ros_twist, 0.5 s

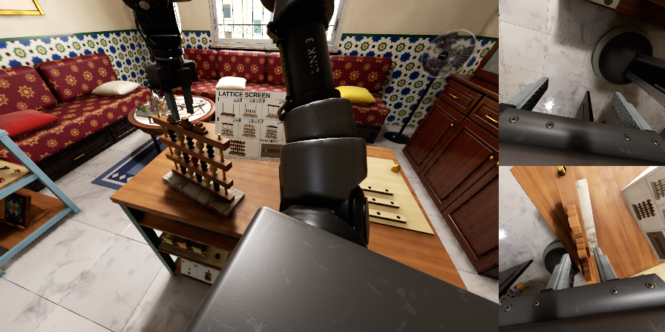R 481 -410 1091, 0 0 -100, -8 -100 0, 40. L 376 88 933, 0 0 -100, -97 -22 0, 110. Base. Head -62 40. Camera 90 -75 1296, 36 -68 -64, -88 -47 0

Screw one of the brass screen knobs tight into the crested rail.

right_twist: {linear: {x: -0.099, y: -0.083, z: 0.016}, angular: {x: 0.00, y: 0.00, z: 0.00}}
right_gripper: {position: 0.040}
left_twist: {linear: {x: 0.000, y: -0.001, z: -0.001}, angular: {x: 0.00, y: 0.00, z: 0.00}}
left_gripper: {position: 0.110}
cmd_vel: {linear: {x: 0.000, y: 0.000}, angular: {z: 0.000}}
head: {pan: 0.00, tilt: 0.00}
